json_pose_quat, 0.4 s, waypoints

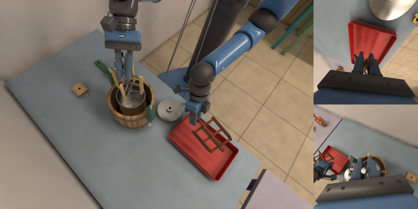R 599 12 349, 50 41 -76, 64 -77 0, 16. L 469 261 137, 22 36 -91, -97 3 -23, 16. Base. Camera 748 263 739, -33 -25 -91, -68 73 5
{"right": {"position": [0.599, 0.012, 0.349], "rotation": [0.117, -0.883, -0.320, -0.323], "gripper": 0.016}, "left": {"position": [0.469, 0.261, 0.137], "rotation": [0.210, -0.695, 0.685, 0.048], "gripper": 0.016}, "base": [0.000, 0.000, 0.000]}

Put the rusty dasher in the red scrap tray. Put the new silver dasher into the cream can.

{"right": {"gripper": 0.000}, "left": {"position": [0.478, 0.299, 0.081], "rotation": [0.238, -0.638, 0.718, 0.144], "gripper": 0.000}}
